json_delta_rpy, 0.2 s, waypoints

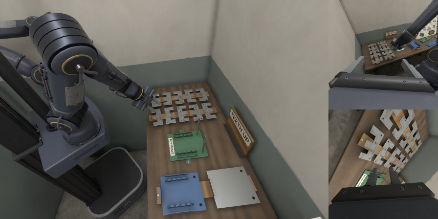R 396 -288 986, 52 -23 -82, 85 16 50, 33. L 263 61 1241, 53 -74 -42, -84 -52 -14, 110. Base. Camera 95 -754 1508, 42 57 -70, 75 -66 -8

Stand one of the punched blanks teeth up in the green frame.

{"right": {"position": {"x": -15.0, "y": 3.8, "z": -3.8}, "rotation": {"roll": -5.0, "pitch": 3.1, "yaw": 2.2}}, "left": {"position": {"x": 0.0, "y": -0.1, "z": -0.1}, "rotation": {"roll": 0.0, "pitch": -0.1, "yaw": 0.0}}, "base": {"forward": 0.0, "left": -0.1, "turn_left": 0.0}}
